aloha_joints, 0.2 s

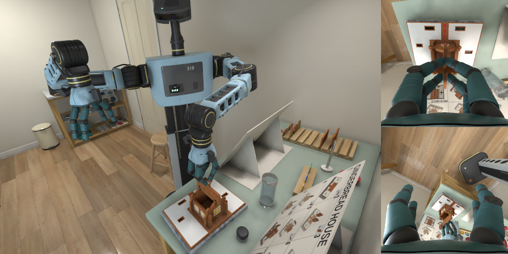R joints 109 81 -84 115 103 -111 -114, 383 -361 362, 0 0 -100, -86 50 0, 112, tips 19 -66 131, 19 66 131, -19 66 131, -19 -66 131. L joints 89 -4 -99 54 -85 82 169, 531 -51 176, -1 -1 -100, -38 92 -1, 0, tips 19 7 131, 19 -6 130, -19 -8 132, -19 11 131. Torso joints 806. Base. Camera 982 -178 606, -87 19 -45, 25 96 -8
[1.558, -0.065, -1.729, 0.936, -1.480, 1.429, 2.958, 0.00, 0.019, 0.007, 0.131, 0.019, -0.006, 0.130, -0.019, -0.008, 0.132, -0.019, 0.011, 0.131, 1.901, 1.416, -1.469, 2.001, 1.804, -1.935, -1.984, 1.00, 0.019, -0.066, 0.131, 0.019, 0.066, 0.131, -0.019, 0.066, 0.131, -0.019, -0.066, 0.131, 0.806, 0.000, 0.000, 0.000]

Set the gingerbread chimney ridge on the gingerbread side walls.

[1.550, -0.066, -1.734, 0.935, -1.484, 1.421, 2.958, 0.00, 0.019, 0.006, 0.130, 0.019, -0.003, 0.129, -0.019, -0.002, 0.129, -0.019, 0.006, 0.129, 1.901, 1.416, -1.469, 2.001, 1.804, -1.935, -1.984, 1.00, 0.019, -0.066, 0.131, 0.019, 0.066, 0.131, -0.019, 0.066, 0.131, -0.019, -0.066, 0.131, 0.806, 0.000, 0.000, 0.000]
